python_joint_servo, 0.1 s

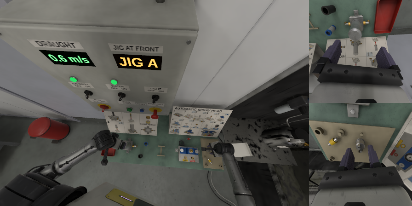R joints 3 36 -24 80 36 -71 74, 382 -391 58, 0 0 -100, 87 49 0, 38. L joints -25 40 -18 141 26 -99 41, 196 264 245, 0 0 -100, 0 100 0, 94. Torso joints 517. Base. Camera 218 20 939, 41 14 -90, 32 -95 0
right.servo_j([0.058, 0.626, -0.418, 1.395, 0.631, -1.242, 1.290])
right.gripper.move(0.038)
left.servo_j([-0.443, 0.703, -0.312, 2.460, 0.446, -1.735, 0.721])
left.gripper.move(0.094)
torso.move(0.517)
base.move(0.000, 0.000, 0.000)

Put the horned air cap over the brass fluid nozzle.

right.servo_j([0.062, 0.619, -0.420, 1.376, 0.628, -1.231, 1.283])
